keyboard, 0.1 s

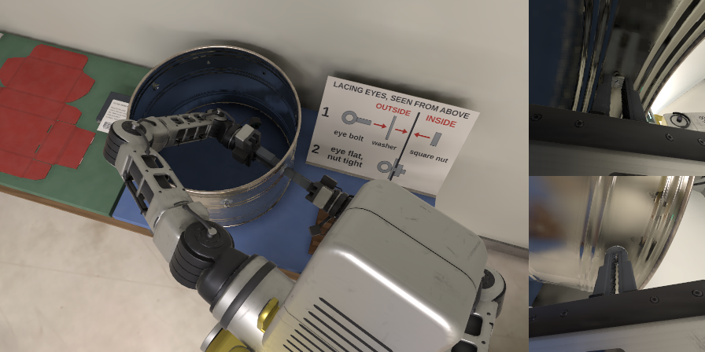R 70 912 418, -81 -1 59, -29 -87 -40, 6. L 42 912 435, 80 0 -59, 5 -100 6, 15. Base. Camera 1117, 1 91 41, 100 -1 0

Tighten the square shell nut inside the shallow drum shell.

R> k9 j6 x6 L> i7 l5 x15
